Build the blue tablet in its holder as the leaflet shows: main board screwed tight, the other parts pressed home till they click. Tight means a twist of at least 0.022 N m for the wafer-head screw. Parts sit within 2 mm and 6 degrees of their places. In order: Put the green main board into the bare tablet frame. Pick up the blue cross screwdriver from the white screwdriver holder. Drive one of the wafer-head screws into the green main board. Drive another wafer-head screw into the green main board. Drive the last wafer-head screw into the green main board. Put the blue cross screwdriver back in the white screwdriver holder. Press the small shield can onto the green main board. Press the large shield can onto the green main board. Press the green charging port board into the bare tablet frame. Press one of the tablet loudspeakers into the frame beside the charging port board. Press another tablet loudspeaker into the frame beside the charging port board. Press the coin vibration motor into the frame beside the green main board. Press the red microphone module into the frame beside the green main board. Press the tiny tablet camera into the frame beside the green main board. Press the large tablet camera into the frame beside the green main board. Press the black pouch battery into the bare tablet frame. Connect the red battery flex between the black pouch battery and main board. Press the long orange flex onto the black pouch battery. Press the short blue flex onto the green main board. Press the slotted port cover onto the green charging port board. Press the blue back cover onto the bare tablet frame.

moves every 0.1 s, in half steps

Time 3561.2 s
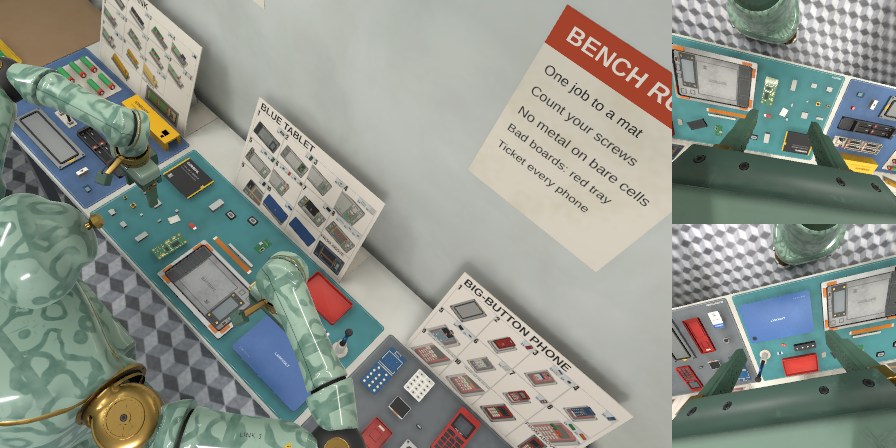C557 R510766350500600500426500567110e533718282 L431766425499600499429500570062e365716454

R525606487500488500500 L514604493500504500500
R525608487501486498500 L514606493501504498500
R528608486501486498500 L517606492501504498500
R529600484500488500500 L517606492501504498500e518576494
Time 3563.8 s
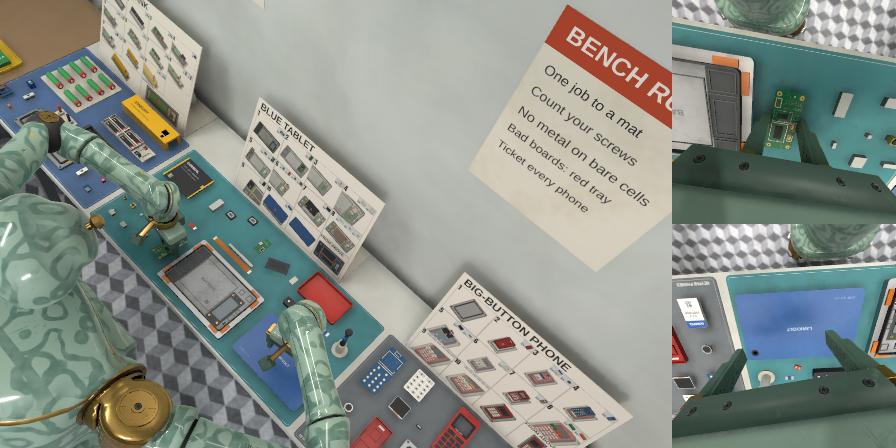C557 R521800345500600500417500555110e531735273 L441816422500600500433500574037e376749451

hold
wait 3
L498494499
L501488498
L508472492
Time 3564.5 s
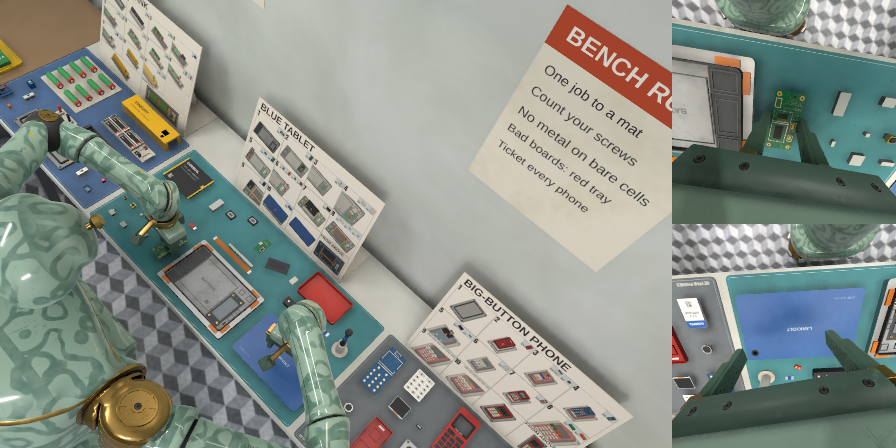C557 R521800345500600500417500555110e531735273 L441815422500600500433500574037e376748451

L517458481
L536458461499498502500
L555472441499496502500
L568486431
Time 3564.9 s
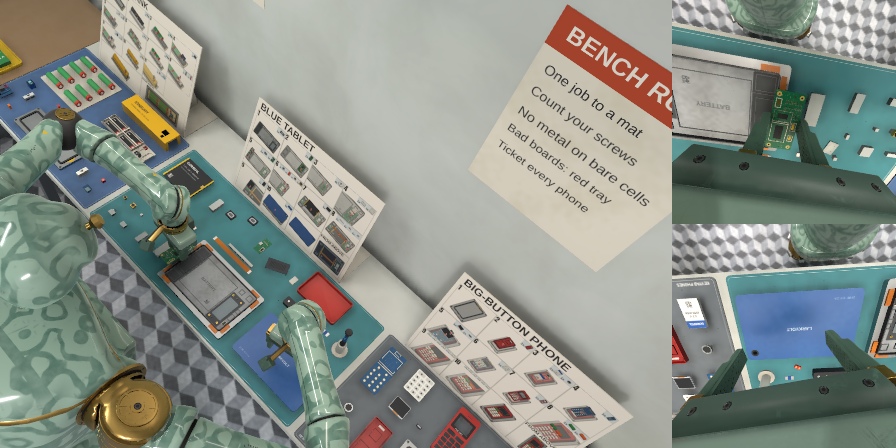C557 R521800345500600500417500555110e531735273 L450808412499600500432500573037e386744450

L571494426501498498500
L571498426501496498500
R498498499 L569498425e587510454
L571500426498496499500
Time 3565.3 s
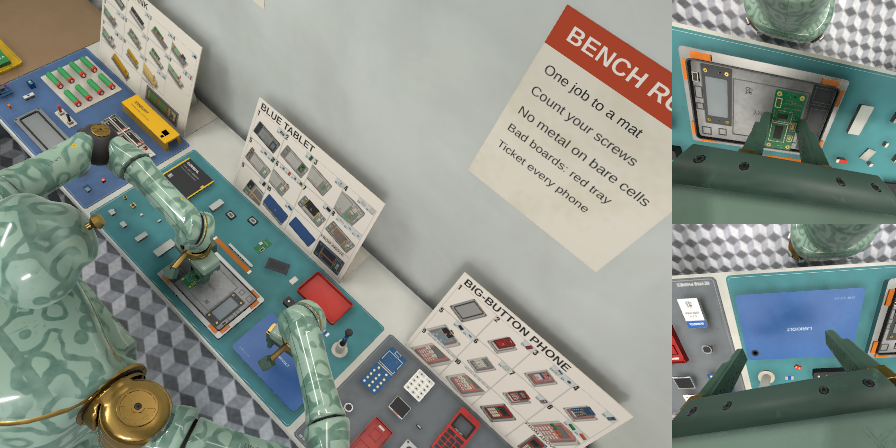C557 R521800345500600500417500555110e531735274 L463807398499600500430499572037e406744442

L571500426499496497500
L568506427501496498500
L563514433501496498500
L544522453
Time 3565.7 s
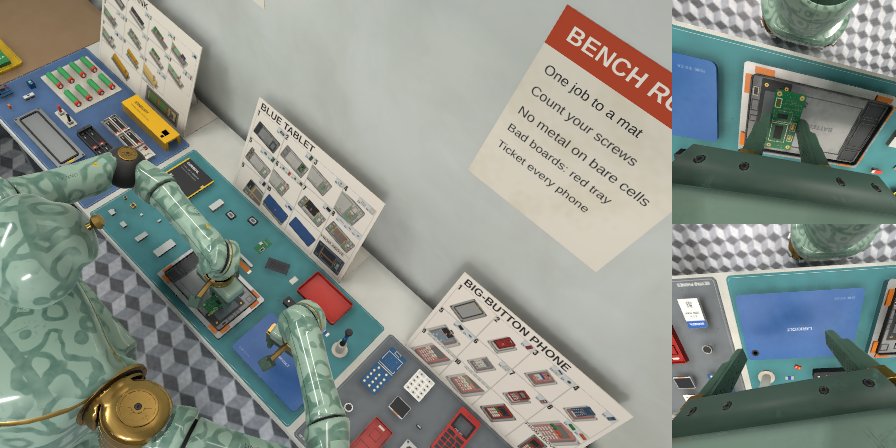C557 R521800344500600500417500555110e531735273 L479809382499600500428499569037e423746429

L524526473
L508518491
hold
hold
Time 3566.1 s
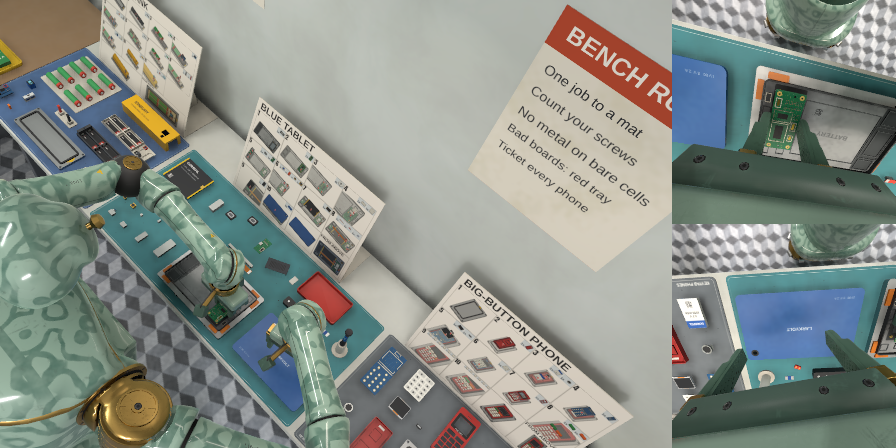C557 R521800345500600500417500555110e531735273 L481813380500600500428500569037e425748425

L500500500
L500500500
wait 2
L500506500
L500512500498500499500
L498510499
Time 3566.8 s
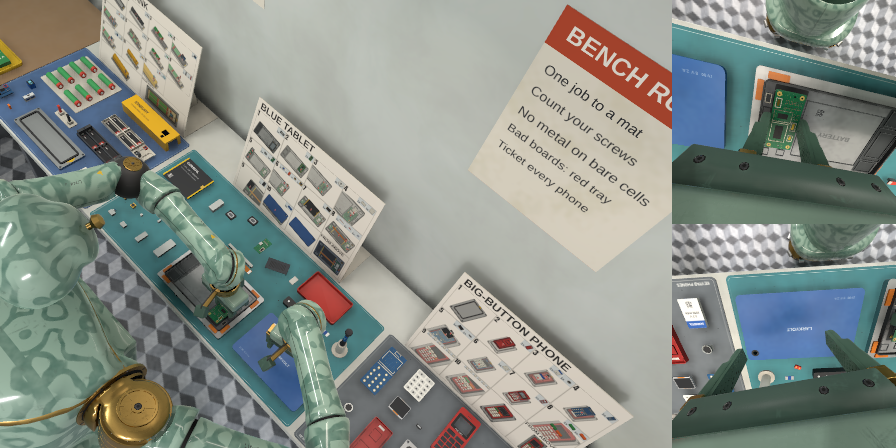C557 R521800345500600500417500555110e531735273 L481814380500600500428500569037e425749425

L498504499
L499504497
hold
L498506499
hold
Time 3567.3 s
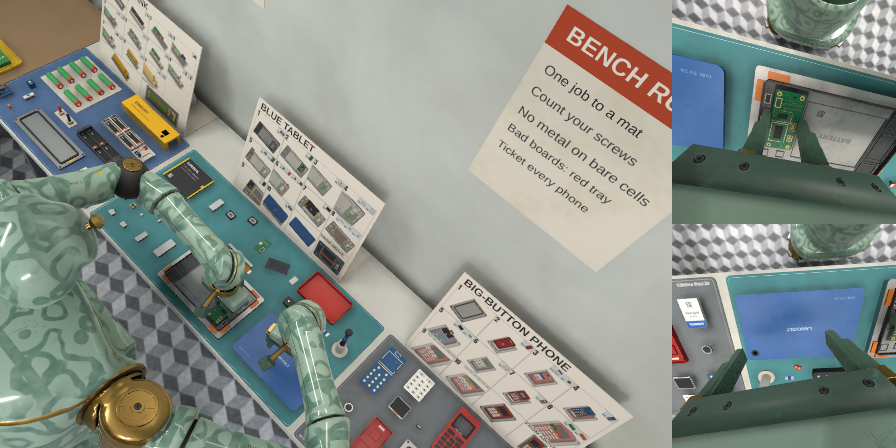C557 R521800345500600500417500555110e531735273 L481814380500600499428501569037e425750425

L498506499
L498508499
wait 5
L498500499
L498494499
hold
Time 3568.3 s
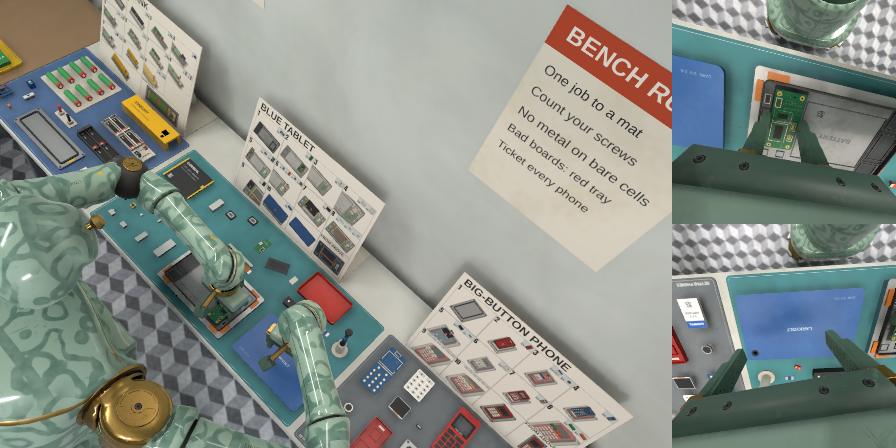C557 R521800345500600500417500555110e531735273 L481814380500600499428501569037e425749425

L500494500
hold
hold
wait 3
L498502499
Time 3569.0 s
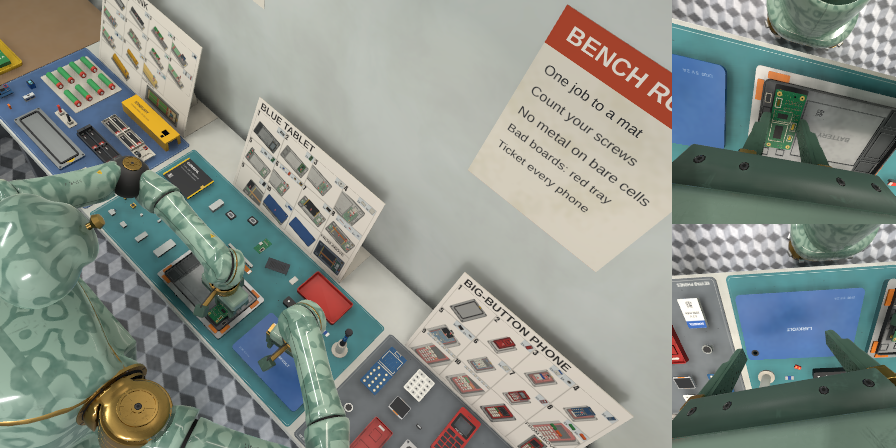C557 R521800345500600500417500555110e531735273 L481814380500600499428501569037e425749425

L498504499
L498504499
hold
L498502499
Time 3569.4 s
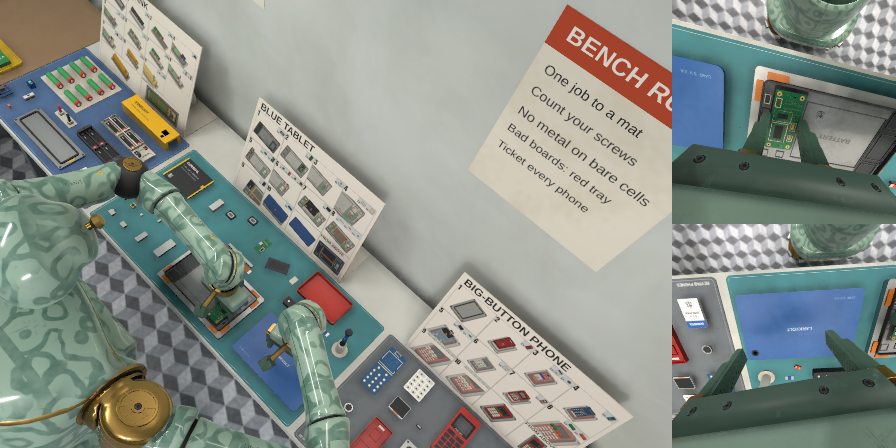C557 R521800345500600500417500555110e531735273 L481814380500600499428501569037e425749425

L500504500
hold
L500506500
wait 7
L500500500
L498492499
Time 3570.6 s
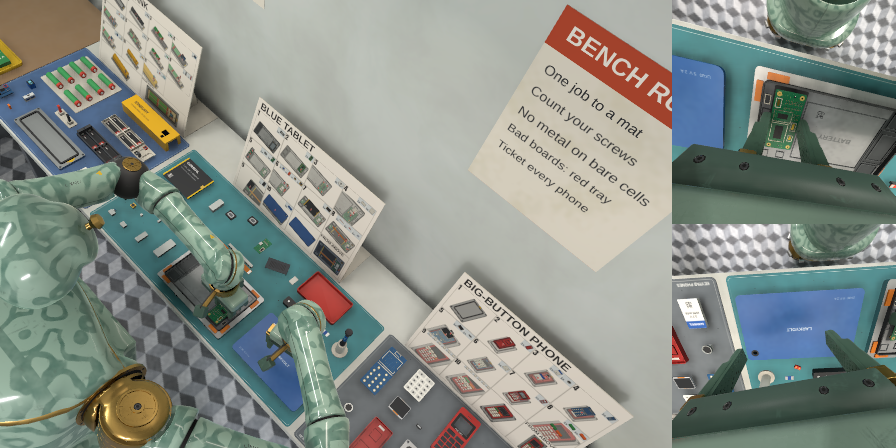C557 R521800345500600500417500555110e531735273 L481814380500600499428501569037e425750425

hold
hold
L500498500
hold
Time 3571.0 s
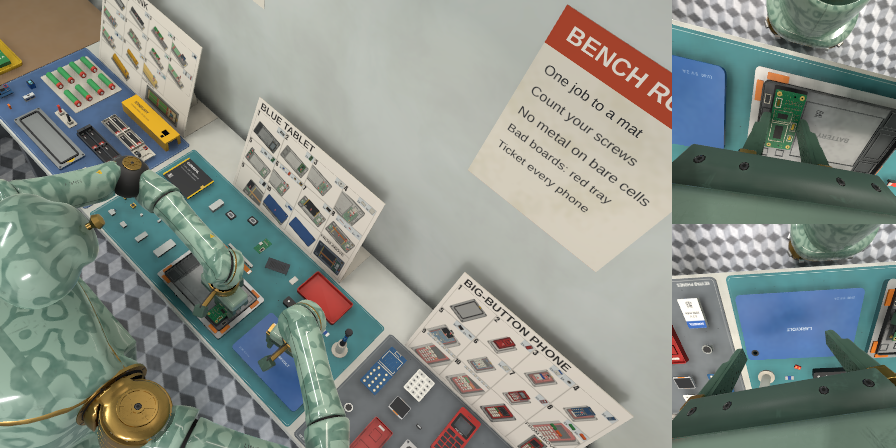C557 R521800345500600500417500555110e531735273 L481814380500600499428501569037e425749425

hold
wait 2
L500502500
L500504500
L499504497
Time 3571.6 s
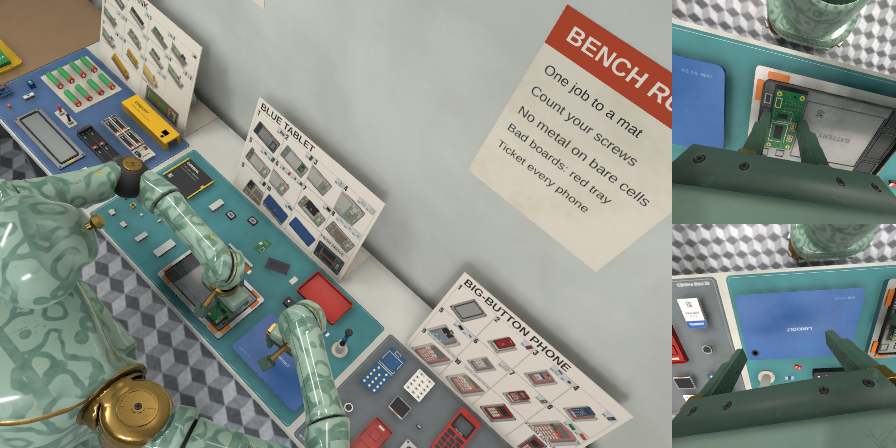C557 R521800345500600500417500555110e531735273 L481814380500600499428501569037e425749425

L499504497
hold
L500502500
L500504500
hold
L500506500
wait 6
L500498500
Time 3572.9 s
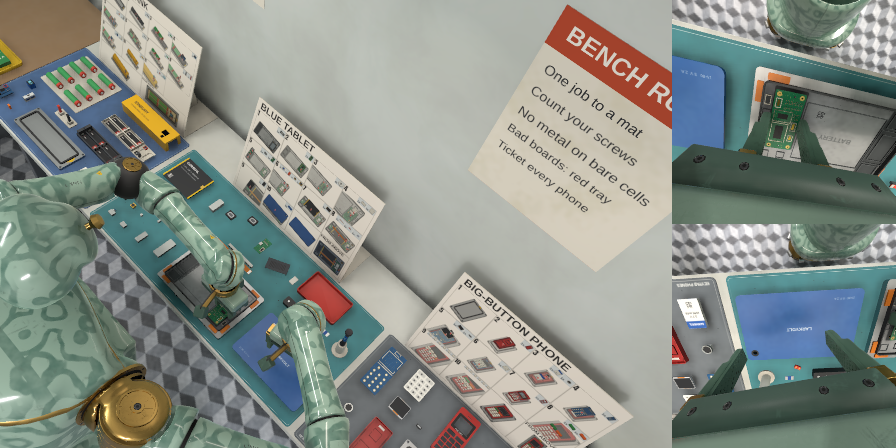C557 R521800345500600500417500555110e531735273 L481814380500600499428501569037e425750425

L499492502
hold
L498494499
hold
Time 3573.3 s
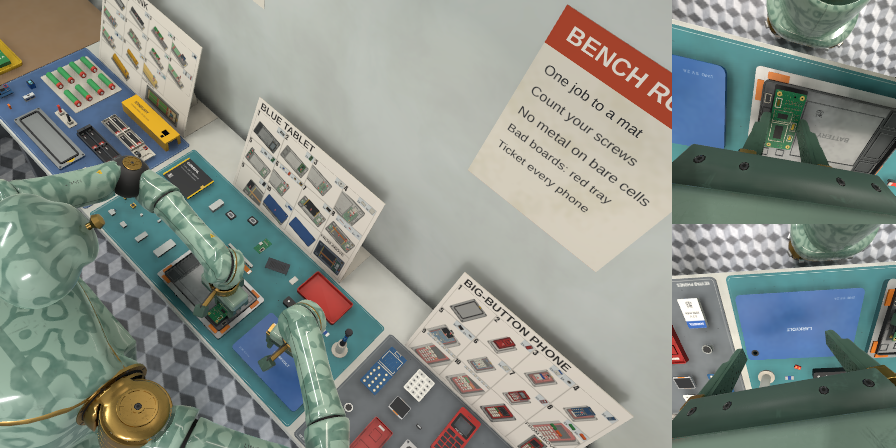C557 R521800345500600500417500555110e531735273 L481813380500600499428501569037e425749425

hold
L500500500
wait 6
L498502499
L498504499
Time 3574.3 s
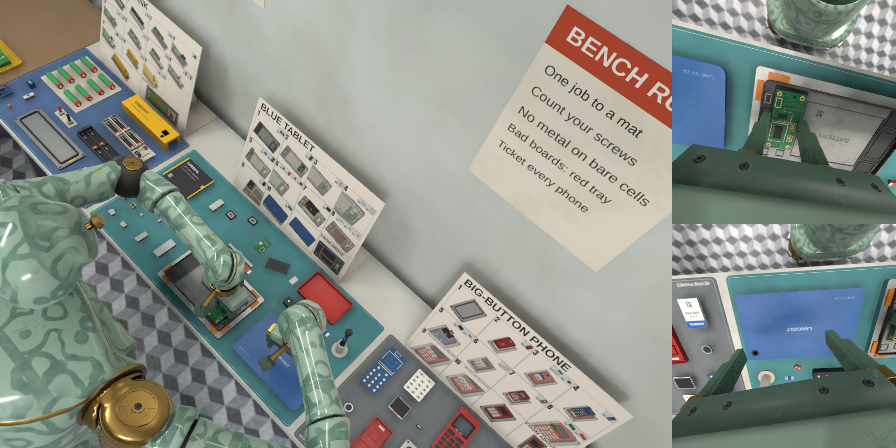C557 R521800345500600500417500555110e531735273 L481814380500600499428501569037e425749425

L498504499
L500504500
hold
L498502499
L498504499
hold
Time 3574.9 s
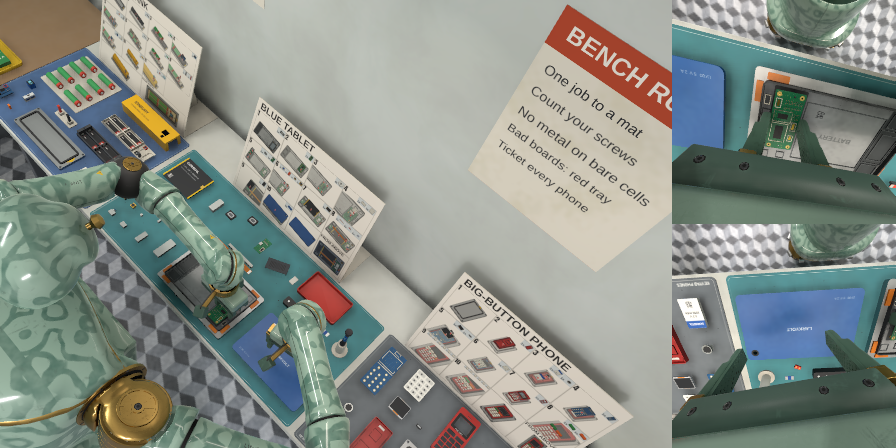C557 R521800345500600500417500555110e531735273 L481814380500600499428501569037e425749425

L498506499
Le497512497
hold
hold
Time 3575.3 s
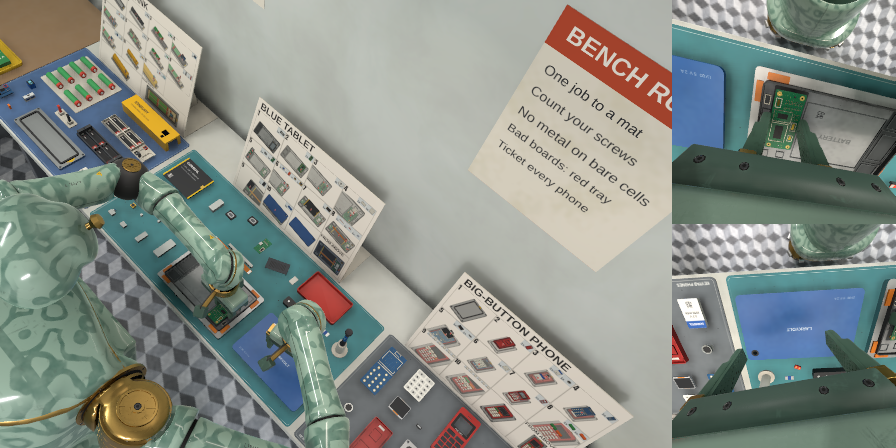C557 R521800345500600500417500555110e531735273 L481814380500600499428501569037e424750425

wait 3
L498498499
L498492499
hold
hold
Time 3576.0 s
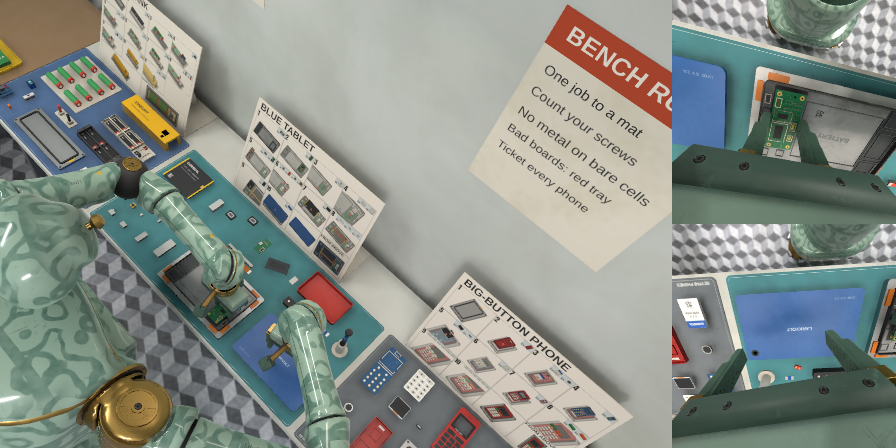C557 R521800345500600500417500555110e531735273 L481813380500600499428501569037e424750425

hold
L500498500
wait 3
L500502500
L500504500
hold
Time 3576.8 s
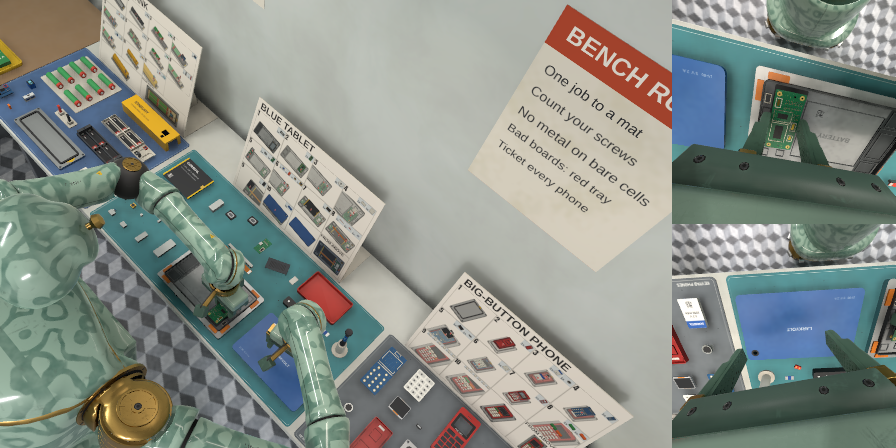C557 R521800345500600500417500555110e531735273 L481814380500600499428501569037e424750425

L498502499
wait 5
L500500500
L500502500
hold
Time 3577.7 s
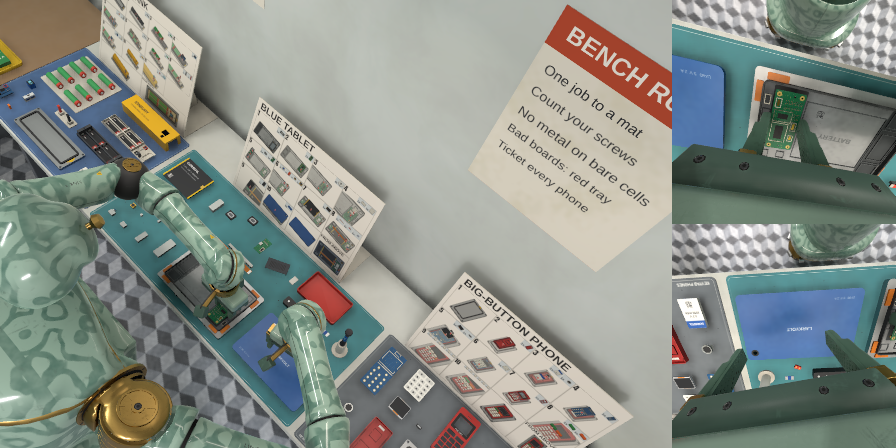C557 R521800345500600500417500555110e531735273 L481814380500600499428501569037e424750425

L500500500501500498515
hold
L500502500500500500491
hold
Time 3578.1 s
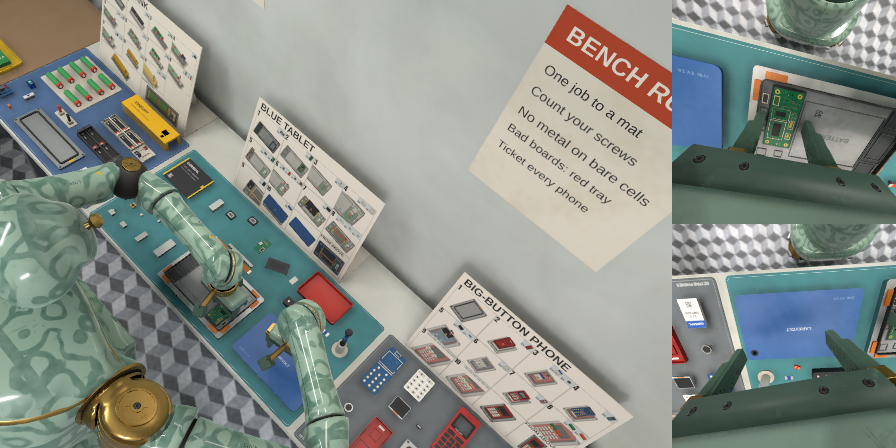C557 R521800345500600500417500555110e531735274 L480814380501600500428501569051e424750425

L502500496500500500492
hold
hold
hold
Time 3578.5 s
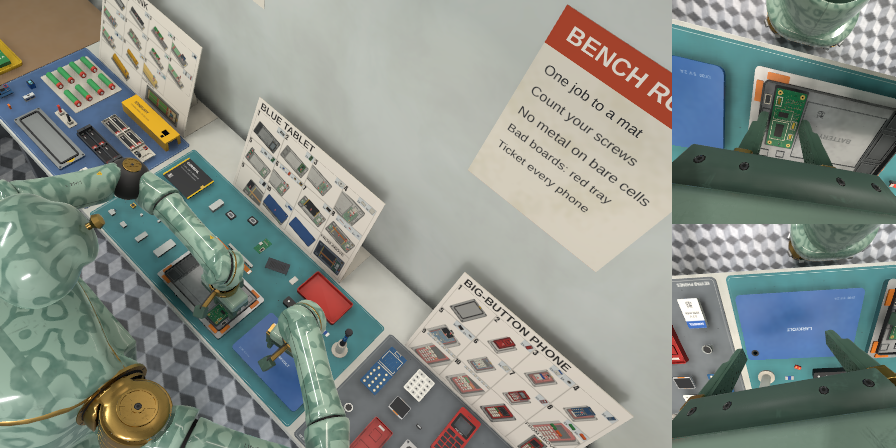C557 R521800345500600500417500555110e531735273 L481814380500600500428501569043e424750425

hold
hold
R506498502500476500460 L500492500
R511498505500448500460 L497482501
R514498508500428500460 L488470512
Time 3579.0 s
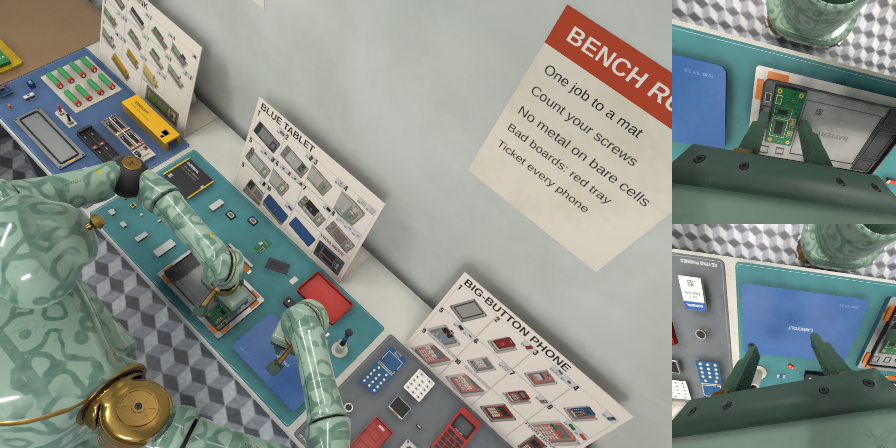C557 R522800345500600500408500540072e531735274 L481813380500600500428501569043e424749425

R516498509500420500479 L475464524
R518498510501414498500 L454466546500504500500
R518498508501412498500 L439474561499506502500
R518498508500414500500 L431480571499506502500
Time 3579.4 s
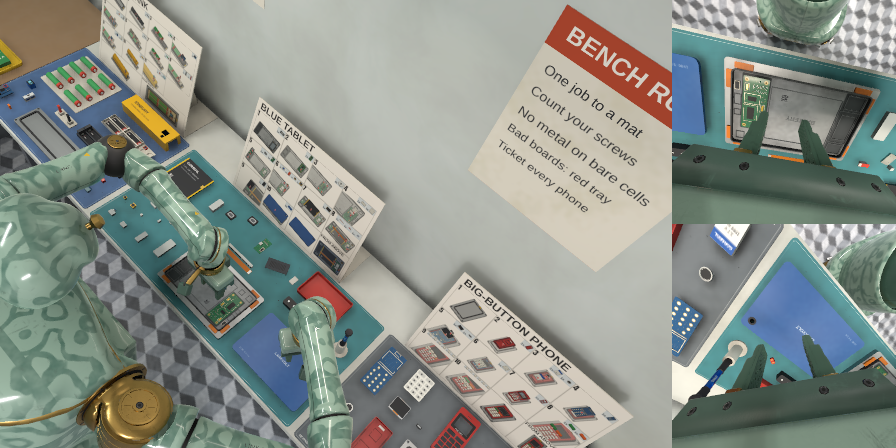C557 R526799347500600500404500472051e531737275 L470806390501600500430501571043e416744435

R518498508500414500500 L428484574499508502500e419492559
R518498508500412500500 L428484574500508500500e413494552
R518498508501412498500 L428486574499508502500e411492547
R518498510501414498500 L428486574501508503500e409488540
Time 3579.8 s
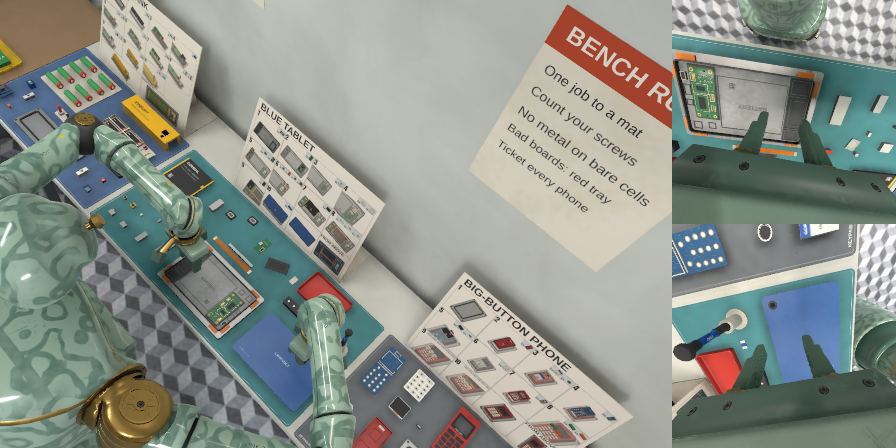C557 R530799349500600500439500421051e531739276 L455803406501600499434501575043e398742447

R518498510500414500500 L428486572501508503500e407488535
R520498509500412500500 L428484572500508500500e401488528
R522498509501412498500 L428484574499506502500
R528498512501414498500 L430486572499506502500
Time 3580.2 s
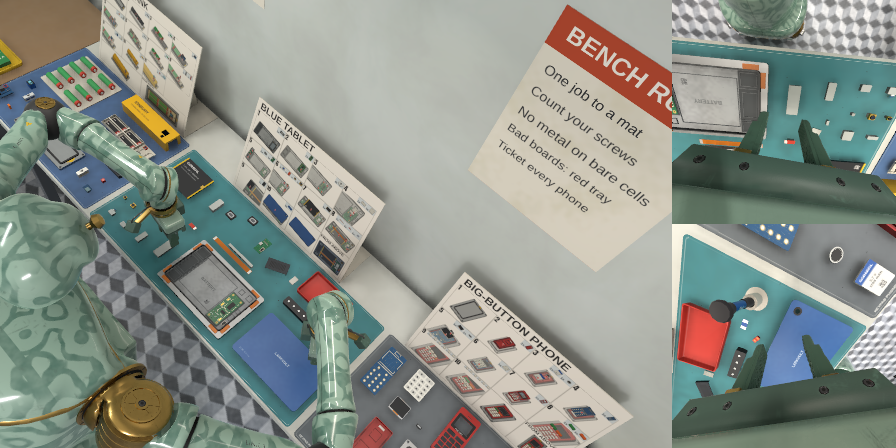C557 R535799351500600500498500400051e531740278 L441799421501600499438501578043e378740453

R535498515500418500500 L434490568501506503500
R551502524500432500500 L450498552502506501500
R566502530501452498500 L468504534
R562502528501476498500 L485506515
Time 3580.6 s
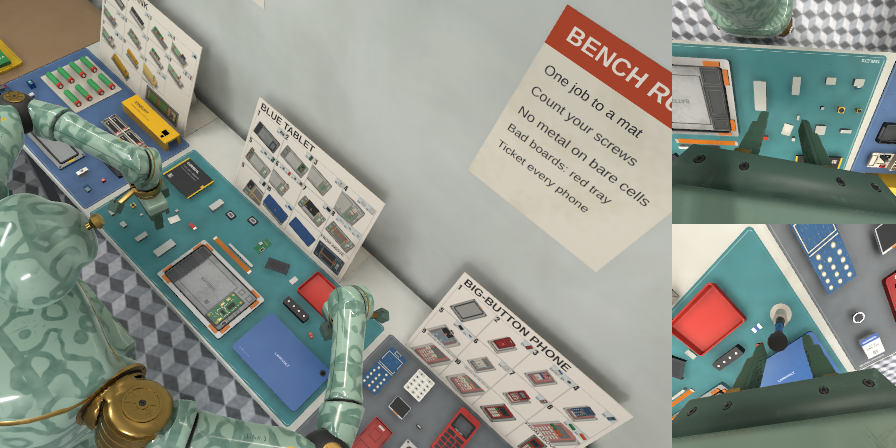C557 R546799356500600500541500409051e532743284 L431799431501600500441501581043e363738453

R545502521
R524500510 L498500499
R507498503501500498500
hold
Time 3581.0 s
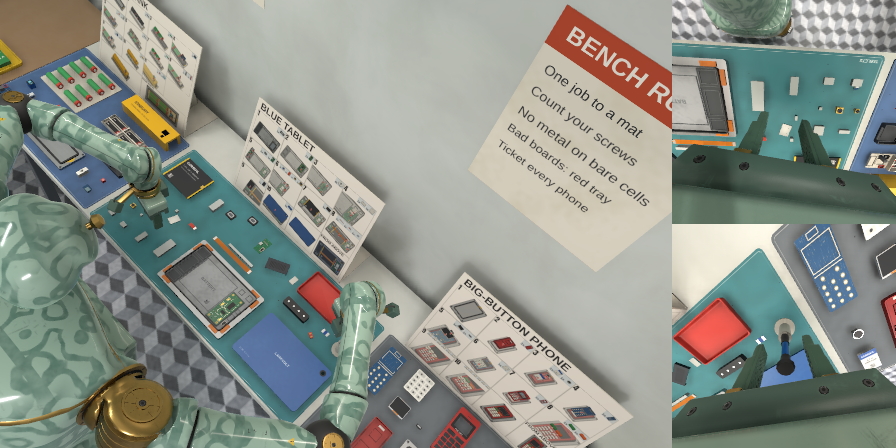C557 R551800359500600500542500409051e532744288 L431799431500600500441500581043e362738453

hold
hold
R501500498
hold
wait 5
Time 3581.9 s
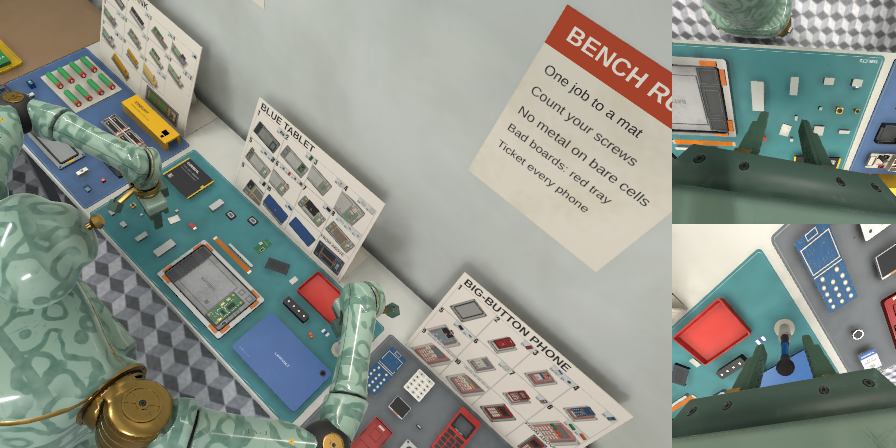C557 R551800359500600500542500409051e532744288 L431799431500600500441500580043e362738453

R502506501498500506490
R504514502495500513500
R506520502492500518500
R506522502491500520500
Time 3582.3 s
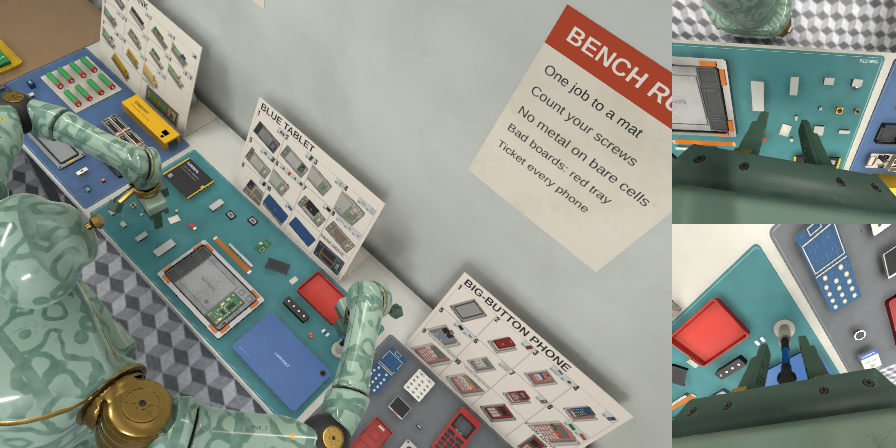C557 R552802359492600497542500409041e532745292 L431799431500600500441500580043e362738453

R506520502491500516500
R504516502493500510500
R502508501498500506500
hold
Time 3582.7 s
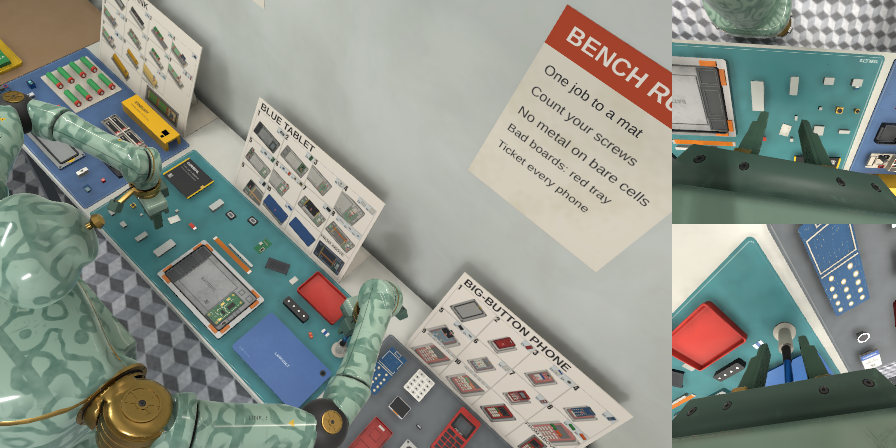C557 R553806359483598492542500409041e531746298 L431799431500600500441500580043e362738453

R499498497
R499498497500500500480
hold
hold
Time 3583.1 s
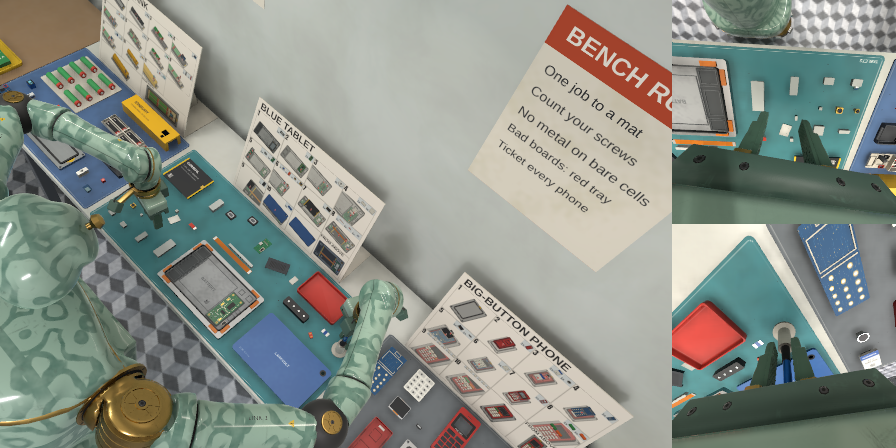C557 R553806359483598492542500409021e531746298 L431799431500600500441500580043e362738453

hold
hold
hold
R500500500500500500479
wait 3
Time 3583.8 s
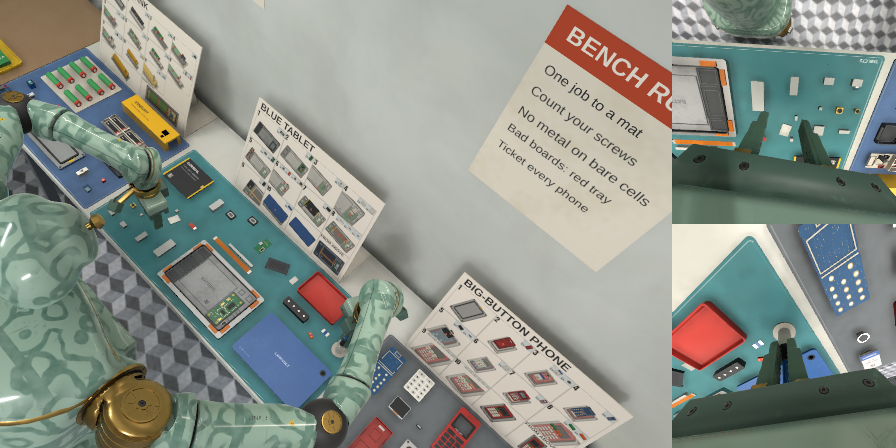C557 R553806359483598492542500409011e531746298 L431799431500600500441500580043e362738453

hold
hold
R498472499501500498500
R497444501501498498500
R487428510501482498500
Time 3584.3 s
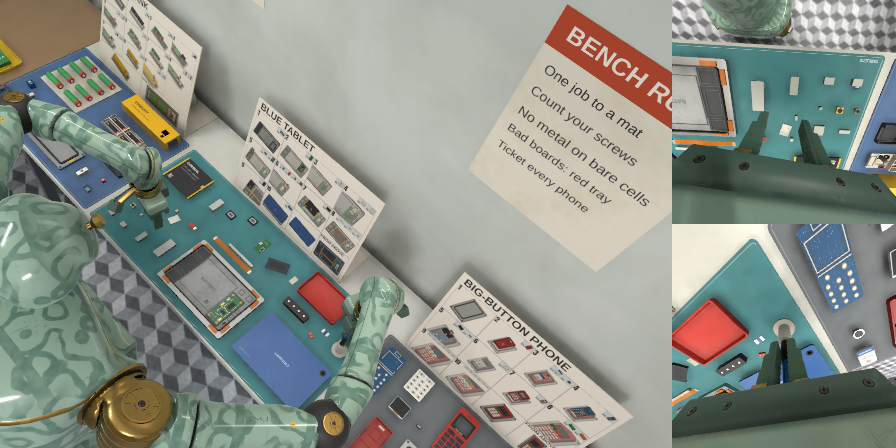C557 R553800359484598493543500409011e532744297 L431799431500600500441500580043e362738453

R472432521501460498500
R453458539501430498500
R441490553500406500500
R429512561498394499500
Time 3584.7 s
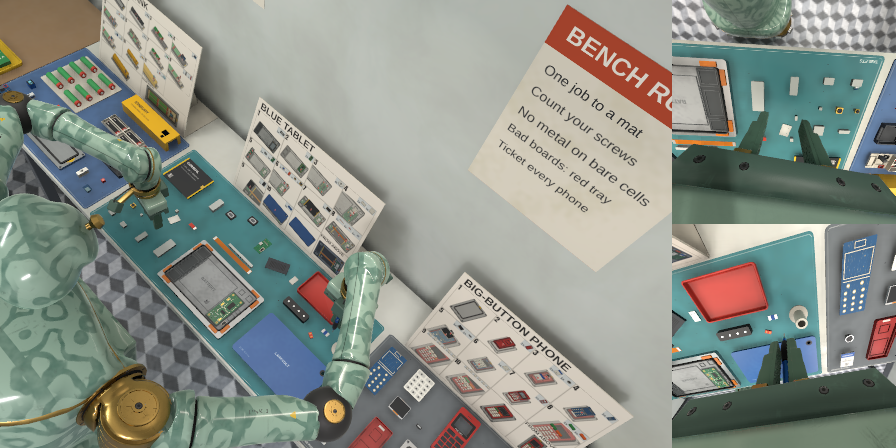C557 R544792367490599487579500439011e532741304 L431799431500600500441500580043e362738453

R423518563500392500500
R421520564500394500500
R421522562500394500500
R425524559500394500500
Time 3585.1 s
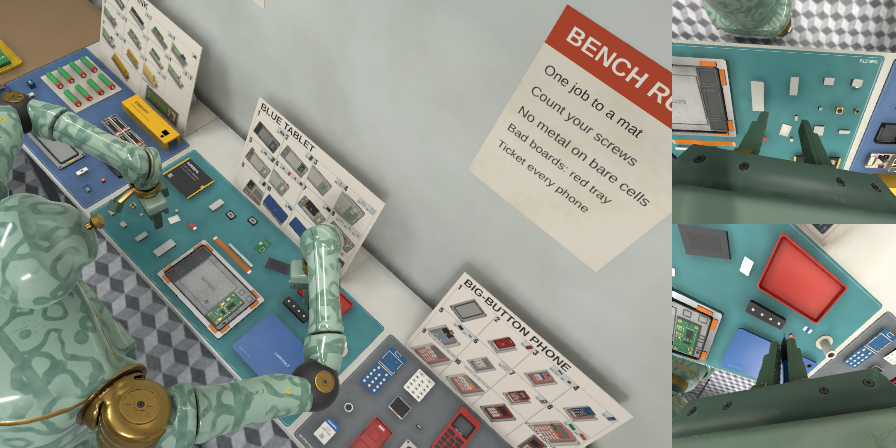C557 R528796380502599483599500513011e527748317 L431799431500600500441500580043e362738453

R432526554500400500500
R452524536500422500500
R473522519502448501500
R489512506502474501500
